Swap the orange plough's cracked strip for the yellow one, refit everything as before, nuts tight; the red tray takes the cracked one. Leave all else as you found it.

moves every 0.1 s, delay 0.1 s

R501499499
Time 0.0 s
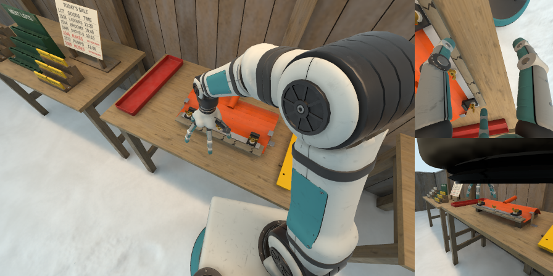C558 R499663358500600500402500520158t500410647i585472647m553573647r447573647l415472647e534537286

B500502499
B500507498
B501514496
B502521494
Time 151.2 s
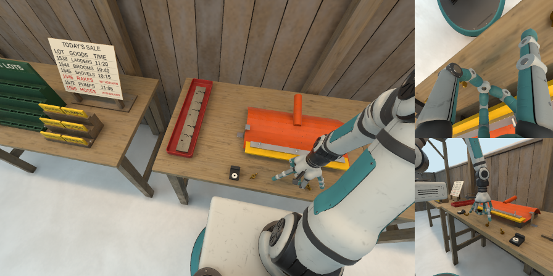C558 R596694325500600500519500598019t500483631i598468641m510514631r490514632l403468641e573540288

R510484547i502500499l504501502
R509490544
R506495533i501500499l503501502
R504497521
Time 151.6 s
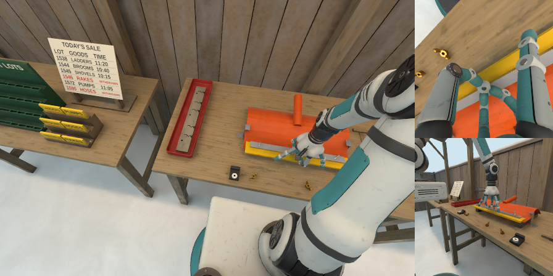C558 R600687344500600499519501598019t500483631i598468641m510514631r490514632l407470644e571542292

R502498510
hold
Rl499500499
hold
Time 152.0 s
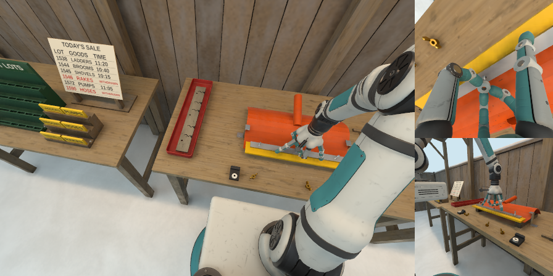C558 R601686350500600500519500598019t500483631i595469643m510514631r490514632l409470645e572543295

R501500499
Rm496497498l501501500
Rl503501501
hold
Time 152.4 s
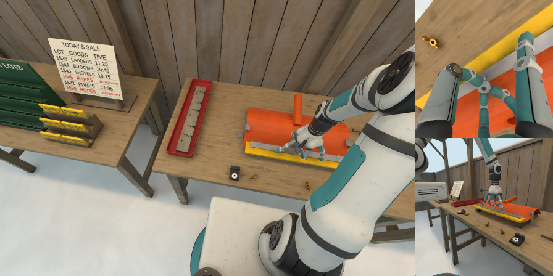C558 R601687350500600500519500598019t500483631i595469643m510514631r489514632l408470644e572544295

hold
R500501499
R500503499
R499505499
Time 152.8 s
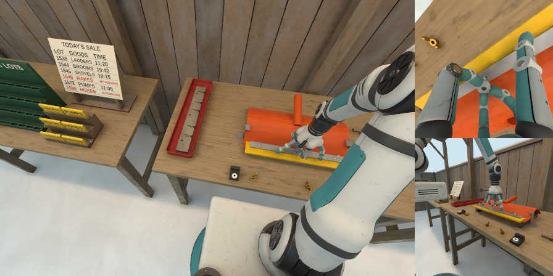C558 R601687350500600500519500598019t500483631i595469643m510514632r489514632l411471645e572544295

R499505499
R500506499
R501507499
R500507499
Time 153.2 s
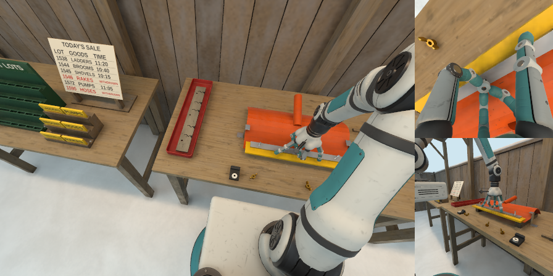C558 R601689350500600500519500598019t500483631i595469643m510514632r489514632l411471645e573545297

R500506499
R500506499
R500504499t500503499i502499499m499498499r502498499
Rt500500499i501500500m500499500r500499500
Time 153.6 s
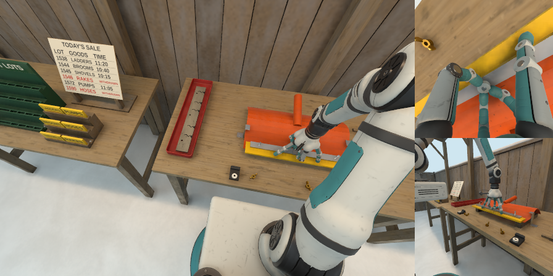C558 R601693351500600500519500598019t500483632i595469643m510514632r489514632l410471645e574547299

Rt500499500m500501500r500501500
Ri499501500m500501500r499501500
Rt500499499m500501499
Rt500499500i501500499m501502500r499501500l499500500
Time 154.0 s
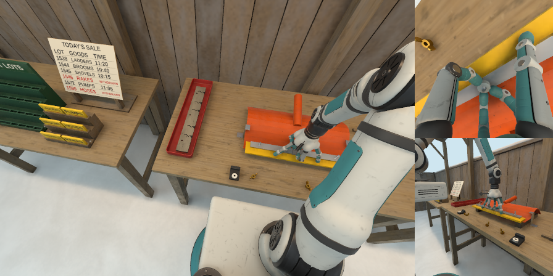C558 R601693351500600499519501598022t500481632i595469643m510515632r489515632l410471644e574547299

R501501499t500494500i506498496m504505500r497504500l495499498
Rt500493501i511496492m505506501r495507500l489497494
Ri517495487r496506500l486496491
Ri517495486r498503500l481494486
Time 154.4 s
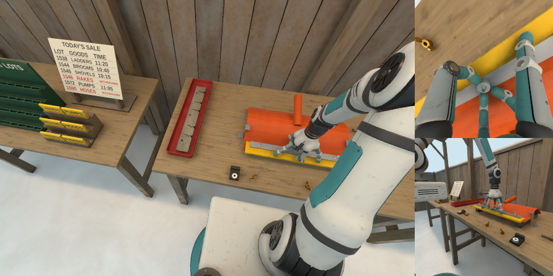C558 R601693351500600499519501598031t500477632i596469642m513519632r486519632l406470643e574547299

Ri511497491
Ri509497492l492497493
Ri505498495l497499497
Rm501501501
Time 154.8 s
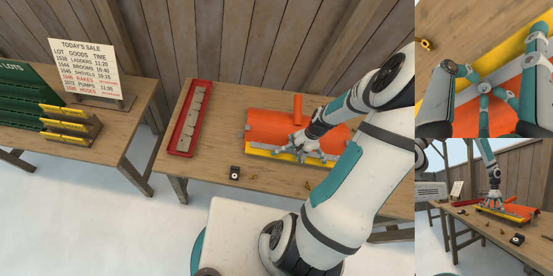C558 R601693351500600500519500598037t500474633i609465633m515521632r484522632l389464630e574547299

hold
hold
R500495499m502502501
R499490499
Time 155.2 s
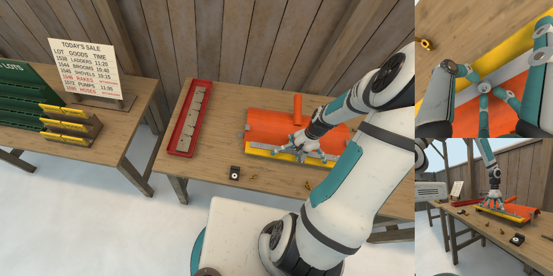C558 R601693351500600500519500598037t500474633i612464629m515521632r484522632l388464629e574547299

R496482498m501500500
R492475496m499499500
R486472494
R480473494
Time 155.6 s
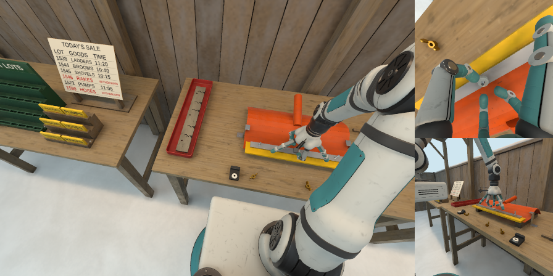C558 R599686350500600500519500598038t500474633i612463629m517522633r484522632l388464629e571543294

R482480494
R488487495
R494493498
hold
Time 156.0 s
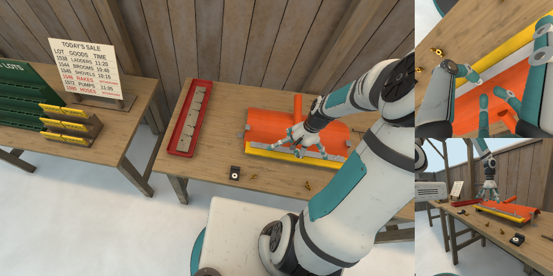C558 R592677348500600500519500598037t500474633i612463629m515521633r484522632l388464629e565538287

hold
hold
Rr500500501
Rt500492506i497501503m505506506r496506507l503501503
Rt500475515i488504510m516522515r485522516l512504510
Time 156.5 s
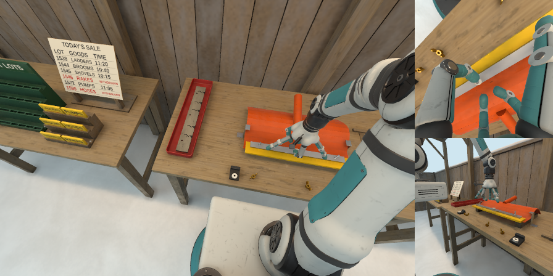C558 R591676348500600500519500598037t500474633i612463629m515521633r484522632l388464629e565537286

Rt500451516i479507515m527537516r474537516l521507515
Rt500450509i476508515m532544508r468543508l523507515
Rt500462500m522531500r478530500l517505509
Rt500480496m513519496r486518496
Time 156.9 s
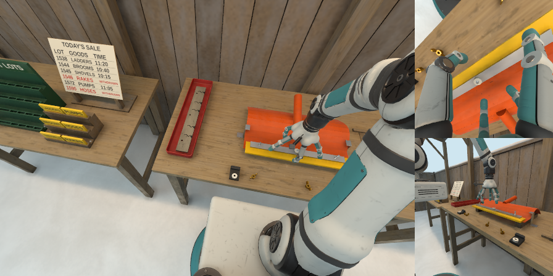C558 R591676348500600500519500598120t500430650i595469642m540554650r461554650l405469642e565537286

hold
hold
Rt500498500
Rt500499500
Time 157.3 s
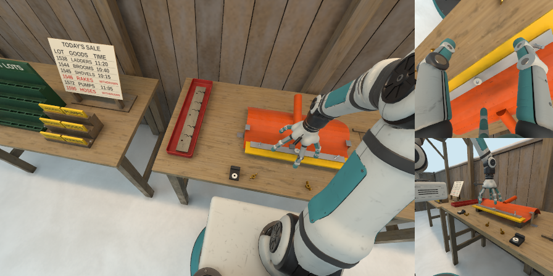C558 R591676348500600500519500598158t500411646i586472647m552572647r447572647l414472646e565537286

R498500498500499500500t500508500i497501500m498497500r502498500l504501500
R493500496500495500500t500512500i493502500m496494500r504495500l507503500
R485500494501489500500t500512500i491503500m495492500r506492500l510503500
R475501492501482500500t500509500i490503499m494491500r507491500l510503500
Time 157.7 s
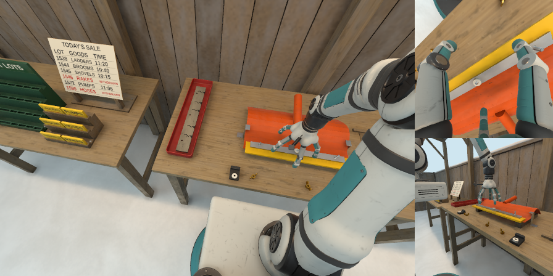C558 R589677347500600500513500599151t500419647i581474647m549568647r450568647l419474647e563537285

R468502490500477500500t500506500i490503499m494491500r507491500l510503500
R465503489500474500500t500505500i490503500m494491500r506491500l510504500
R464502489500474500500t500504500i490503500m493491500r506491500l511504500
R464502489500474501500t500505500i489504500m493491500r507491500l511504500
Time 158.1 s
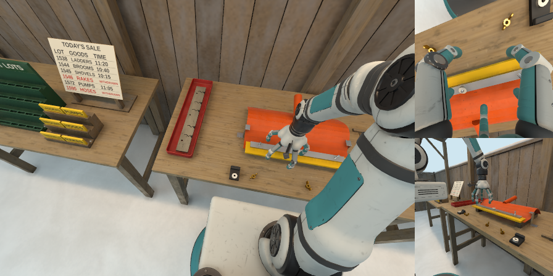C558 R577678344500600500483500599130t500427647i570477646m543559647r457559647l430477646e559535283

R464502489500474501500t500506500i489504500m493491500r507491500l511504500
R464503489500474500500t500507500i489504500m493491500r507491500l511504500
R465504489500474500500t500508500i489503500m493491500r507491500l512504500
R466505489500474501500t500508500i489503500m493490500r507490500l512503500
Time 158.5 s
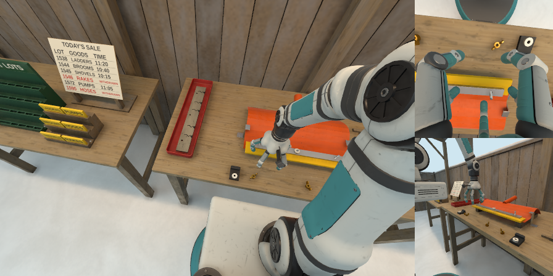C558 R561679340501600500445500584109t500433647i558481647m535549647r465548647l443482646e553534280

R467509489500475501500t500509500i489504500m493490500r507491500l511503500
R468514489500477501500t500509500i495502500m497496500r503496500l505501500
R469518491500478501500t500509500i495502500m497496500r503496500l504501500
R471520491500478500500t500510500i497501500
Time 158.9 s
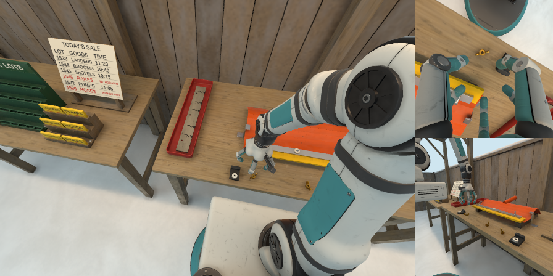C558 R545684335500600500418500557085t500444647i546485647m528538647r472539647l455485647e548534282

R472520491500479500500t500501499m498497499r502497499l503501499
R475520491500481501500t500505499i491503498m495492498r505492498l509503498
R480517493500485501500t500502500i499500500m500499500r500499500l501500500
R488511496500491501500t500502500i498501499m499499500r501499500l501501500
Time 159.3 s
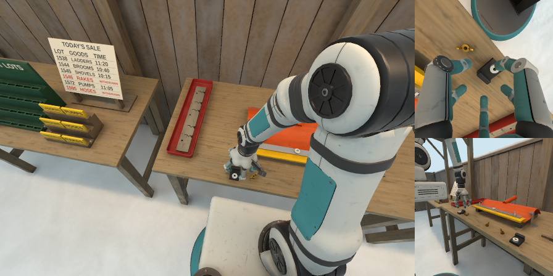C558 R533693332501600500404501528075t500450646i542486646m526535646r474535646l458486646e542538289

R494506498500495501500t500503500i503499501m502503501r498503501l496499501
Rt500502500
hold
hold
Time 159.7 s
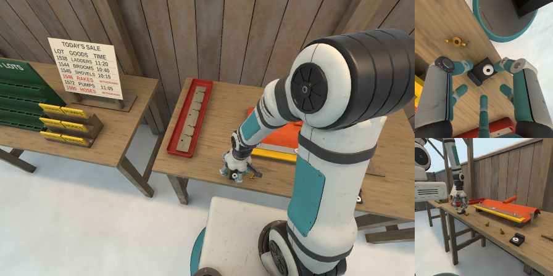C558 R529697331500600500402500519073t500454646i542487646m526535647r474535647l458486646e539540293

hold
hold
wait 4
R502505499
R502511498
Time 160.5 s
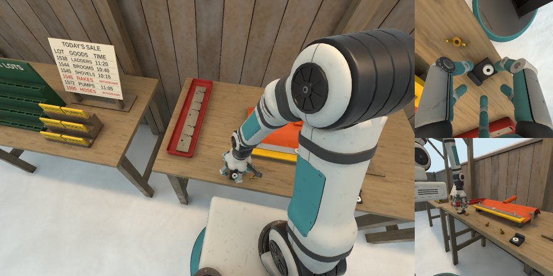C558 R529696331500600500402500519073t500455646i542486647m526536647r474536647l457486646e540540293

R501516498
R501519499
R501515499
R501509499
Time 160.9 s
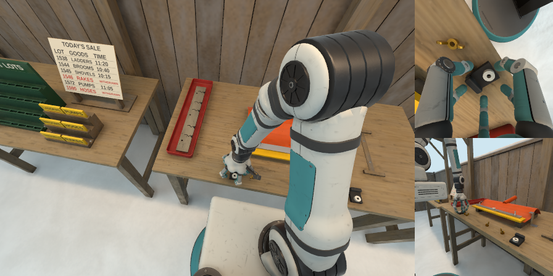C558 R530704330500600500402500519073t500455646i542486647m526536647r474536647l457486646e538545301

hold
hold
hold
Rt500503500i496501500m498497500r502497500l503501500
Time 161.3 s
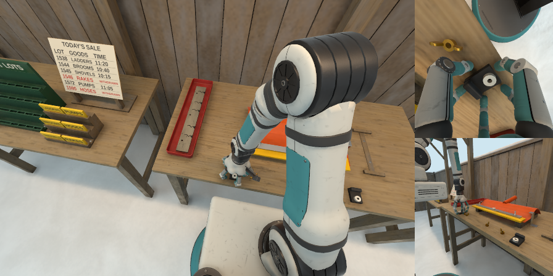C558 R530706330500600500402500519073t500455646i542486647m526536647r474536647l457486646e537546302

Rt500505500i495501500m497496500r503496500l504501500
Rm497496500r503496500
Rt500504500i495502500m497496500r503496500l504501500
Rt500504500i495502500m497496500r503496500l504501500
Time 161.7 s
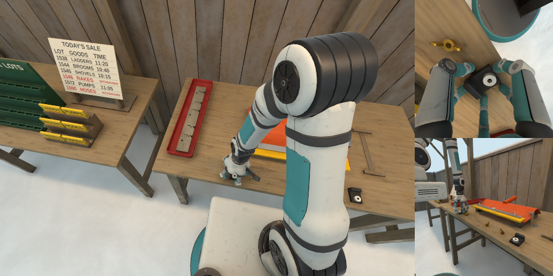C558 R530706330500600500402500519063t500460646i538488647m523532647r477532647l461487646e537546302

Rt500504500i495502500m497496500r503496500l504501500
Rt500504500i500500499m497496500r503496500l499500500
Rt500504500i500499499m497496500r503496500l499500500
Rt500504500m497496500r503496500
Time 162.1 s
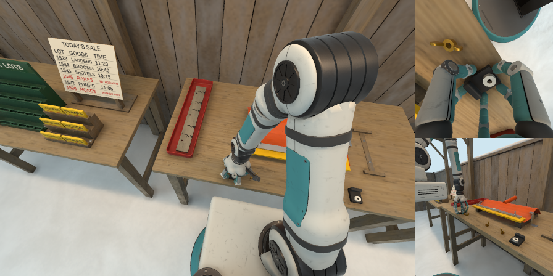C558 R530706330500600500402500519053t500465646i537489647m520527647r480527647l461488647e537546302

Rt500504500m497496500r503496500
Rt500504500m497496500r503496500
Rt500501500m499499500r501499500l501500500
Rt500505498i493503498m495494497r505494497l508502498
Rt500510495i486505495m491488493r508488493l515505495
Rt500513494i482506493m489484491r511484491l519506493
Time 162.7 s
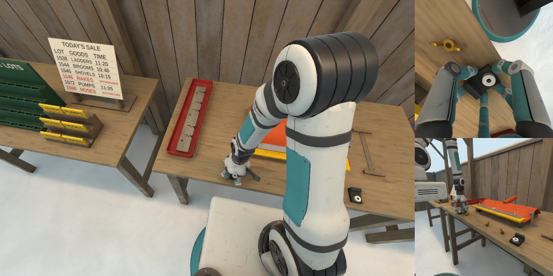C558 R530706330500600500402500519045t500468646i536488646m517524647r483524647l462488646e537546302

Rm491485492r509485492
Rl517505494
Ri484505494r508486493
Rm493486493
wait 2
R500494499
R501488500
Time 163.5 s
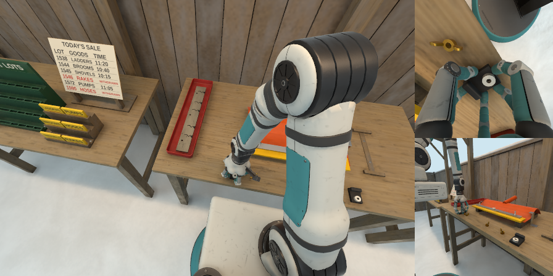C558 R529705330500600500402500519043t500468646i535489646m516523646r484523646l463488646e537545301

R503480501
R506473504
R512469512i483504494r507486493
R519468519
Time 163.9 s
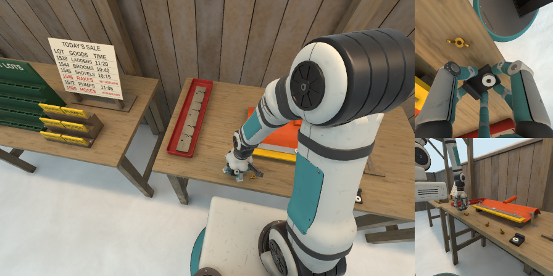C558 R531696332500600500402500519043t500468646i535489646m516523646r484523646l463488646e540541294

R526469526
R530471531
R532477534m494485493r506485493l517504494
R533484535
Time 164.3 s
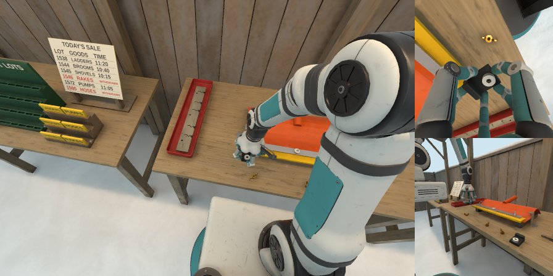C558 R543683345499600500402499519043t500468646i535488646m516523646r484523646l463488646e547536287

R534491535
R532496534
R524499525
R515499515
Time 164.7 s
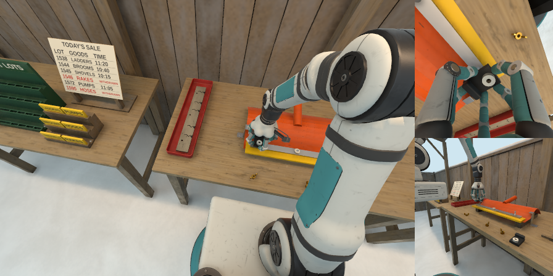C558 R556680360499600499402499519043t500468646i535488646m516522646r484523646l463488646e552539293

R508499506
hold
hold
hold
R500500499t500513495i483504494m495486494r505486494
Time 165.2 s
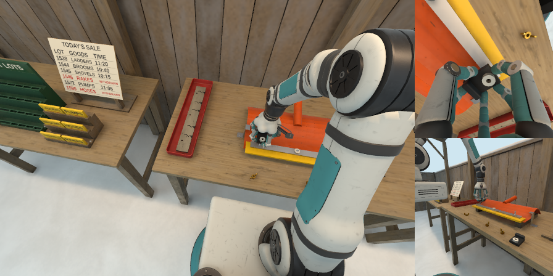C558 R559680363500600500402500519043t500468646i535488646m516522646r484523646l463488646e554541296

R500501499
R500502498
R500504498499500500500
R500505498
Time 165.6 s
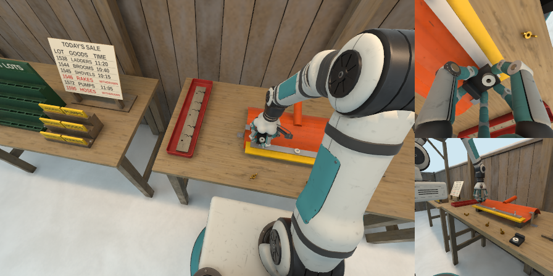C558 R559681363500600499402500519043t500468646i535488646m516522646r484522646l463488646e554541297

R500506499
R501507498500499500500
R501508499
R501509499
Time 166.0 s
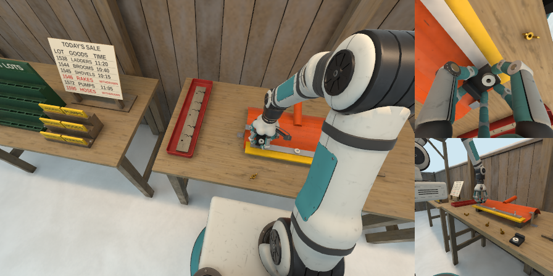C558 R559684362500600499402500518043t500468646i535488646m516522646r484522646l463488646e554542299

R501509499
R501507499
R501505499t500510496i487503496m496490496r503490496l513503496
R501503499t500504499i495501499m499496499r501496499l505501499
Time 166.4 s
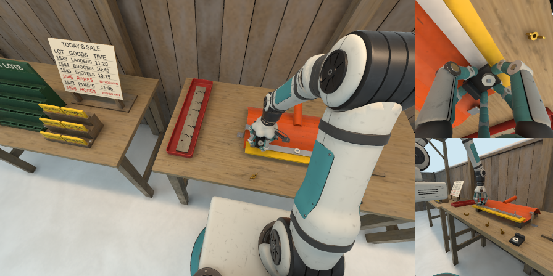C558 R559688363500600499402500518043t500468646i535488646m516522646r484522646l463488646e554544301

Rt500499500i501500500m501500500r500501500l499500500
hold
Rt500499500m500500499r499500500l499500500
Rt500499500i501500500m500500499r499500500
Rt500497500i502499500m502502500r498502500l497499500
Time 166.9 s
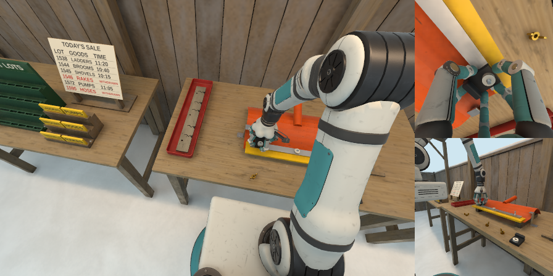C558 R559689363500600499402500518046t500466646i537487646m517524646r483524646l461487646e554545302

Rt500492500i507498500m506508500r493508500l493498500
Rt500492500i508498500m508511500r491510500l492497500
Ri505499500m506509500r493509500l495498500
Rl499500500
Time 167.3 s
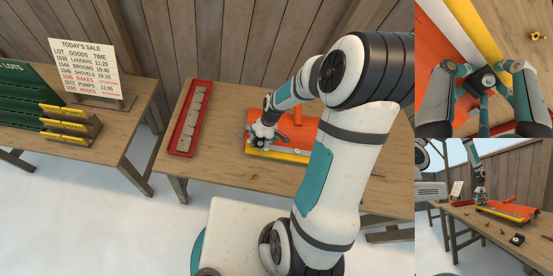C558 R559689363500600499402500518060t500459647i542486646m522530646r478530646l456486646e554545302

Ri499501500r499502500l502501500
Ri498501500
Ri497501500l503501500
Rl503501500
Rl503501500
hold
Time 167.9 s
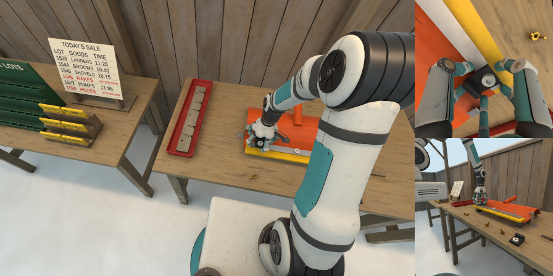C558 R559689363500600499402500518070t500457647i541487646m525535646r475535646l457486646e554545302

R500498498
R500494498
R501488498
R505481497
R511477493t500498500i502499500m502502500r499502500l499499500
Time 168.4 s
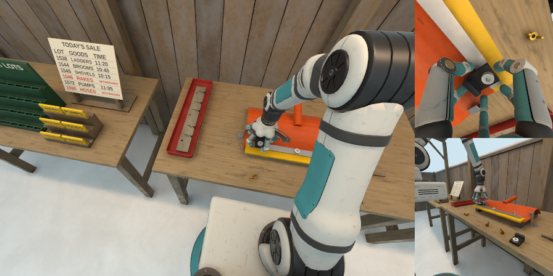C558 R559686362500600499402500518070t500457647i541487646m525535646r475535646l459487646e554542298

R523483485
R536491479
R545498474
R549502472
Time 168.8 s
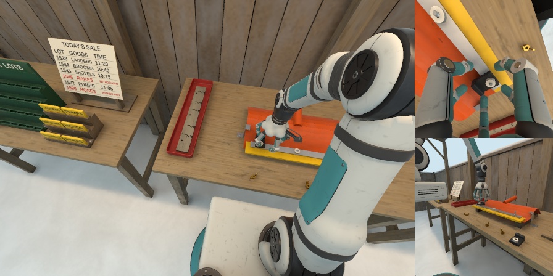C558 R568680357500600499402500518074t500455647i542486646m526536646r474536646l458486646e557539293

R550504470
R550504469
R550503470
R551503470501500499500
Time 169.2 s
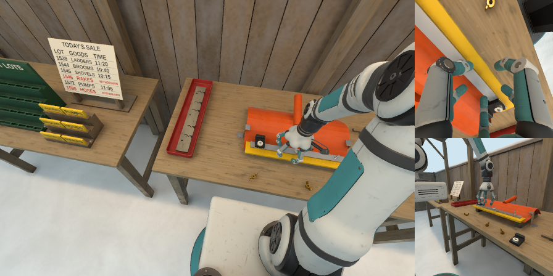C558 R592681343499600499402499518074t500455647i543486646m527537646r474536646l458486646e568538287

R551504470
R550505470
R550506470
R550506470
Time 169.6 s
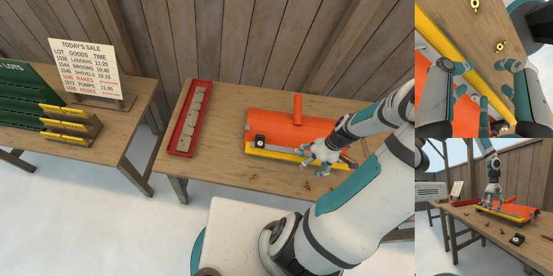C558 R612683332499600500402499518074t500455647i543486646m527537646r474536646l458486646e575539284

R550507471
R550509471
R549512471
R548515472
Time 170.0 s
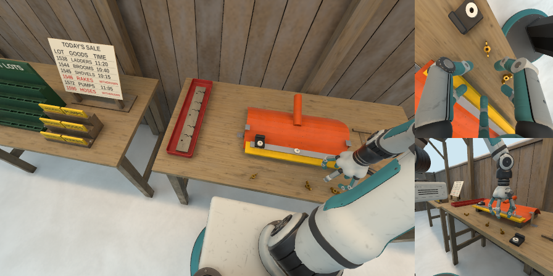C558 R633687319499600500402499518074t500455647i543486646m527537646r474536646l458486646e586542281

R545517474
R540517477
R528513483
R515509490
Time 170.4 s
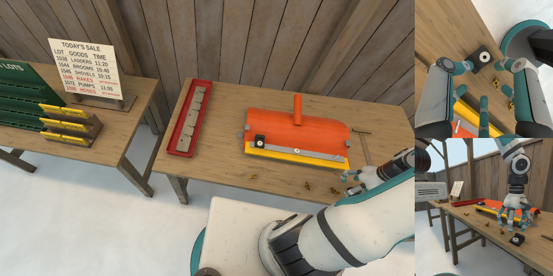C558 R653694307499600500402499518074t500455647i543486646m527537646r474536646l458486646e599550279

R506504496
hold
R500499500
hold
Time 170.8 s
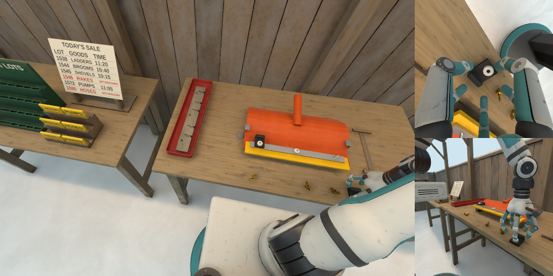C558 R657697305500600500402500518074t500455647i543486646m527537646r474536646l458486646e603552278

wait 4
R498499500
R497499500
hold
R499499499
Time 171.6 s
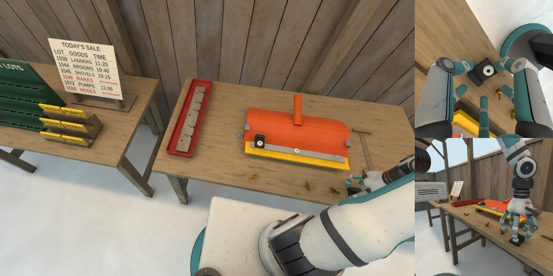C558 R657697305500600500402500518074t500455647i543486646m527537646r474536646l458486646e603552279

hold
hold
R499504500
R499510500
R499516499501499500500
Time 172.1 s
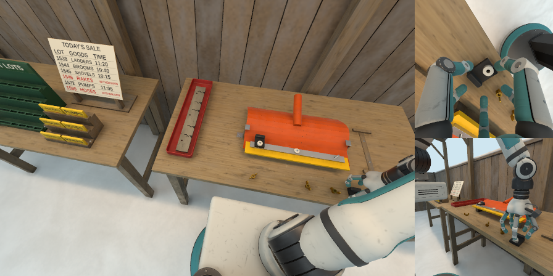C558 R657698305500600500402500518074t500455647i543486646m527537646r474536646l458486646e603553279

R499519499
R499515499
R499508500
R499502500
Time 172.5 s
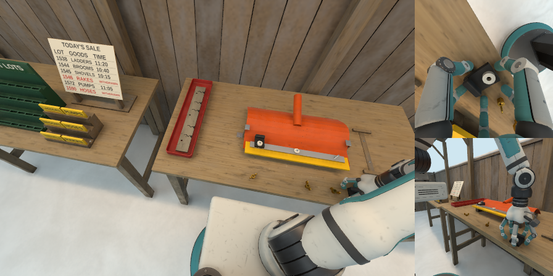C558 R657705305500600501402500517074t500455647i543486646m527537646r474536646l458486646e607557280

R499500499
Rt500502500i499500500r500499500l501501500
Rt500505500i496501500m498497500r502496500l504502500
hold
Rt500505500i496502500r503497500l504501500
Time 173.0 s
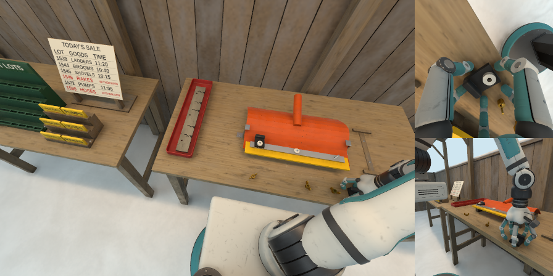C558 R657706305500600501402500517072t500457647i542486646m527536646r474536646l459486646e607557281

Rt500505500i496502500m498497500r503497500l504501500
Rt500505500m498497500r503497500l504501500
Rt500505500i496501500r502497500l504501500
Rt500505500i501499500m498497500r502497500l499500500
